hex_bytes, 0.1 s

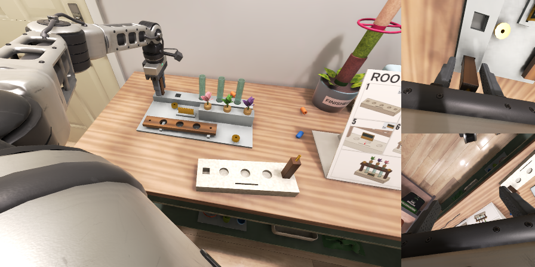R 295 162 9, 0 100 0, -77 0 64, 110. L -161 427 610, 0 100 0, -17 0 -99, 46. Base. Head 40 49. Camera 484, 0 75 66, 100 0 0

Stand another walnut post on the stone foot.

8008008008008008000007FF7F57FF800800800E8B800800800800800
